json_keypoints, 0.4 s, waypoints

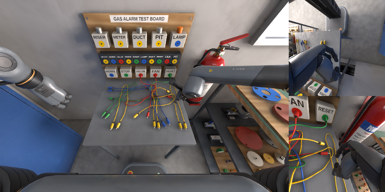R 504 -205 799, 2 24 -97, 78 -61 -14, 6, tips 17 30 107, 25 63 109, 6 44 75, -13 40 67. L 407 371 944, 62 30 -73, 44 63 64, 6, tips 17 -30 107, 25 -62 109, 6 -44 75, -13 -40 67. Base. Head 0 50. Camera 127 0 1280, 65 0 -76, 0 -100 0
{"right": {"points": [501.7, -234.5, 915.9, 493.6, -197.3, 801.3, 514.2, -213.6, 797.6], "thumb": [17.4, 30.3, 107.4], "index": [25.4, 62.8, 108.8], "middle": [5.6, 43.8, 74.8], "ring": [-13.1, 40.1, 66.7]}, "left": {"points": [332.8, 334.6, 1031.4, 412.7, 379.6, 952.8, 401.0, 362.9, 935.9], "thumb": [17.3, -30.0, 107.3], "index": [25.3, -62.3, 108.9], "middle": [5.6, -43.6, 74.9], "ring": [-13.1, -40.1, 66.9]}, "base": [0.0, 0.0, 0.000], "head": [-0.001, 0.869]}

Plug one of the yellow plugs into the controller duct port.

{"right": {"points": [556.8, -237.8, 902.8, 534.9, -205.4, 788.5, 561.3, -209.5, 785.4], "thumb": [17.3, 30.4, 107.4], "index": [25.7, 63.0, 108.9], "middle": [5.6, 43.8, 74.9], "ring": [-13.4, 40.5, 66.8]}, "left": {"points": [332.8, 334.6, 1031.4, 412.6, 379.6, 952.8, 401.0, 362.9, 935.9], "thumb": [17.9, -29.4, 107.5], "index": [25.4, -62.2, 108.9], "middle": [5.6, -43.5, 74.3], "ring": [-13.2, -39.9, 66.3]}}
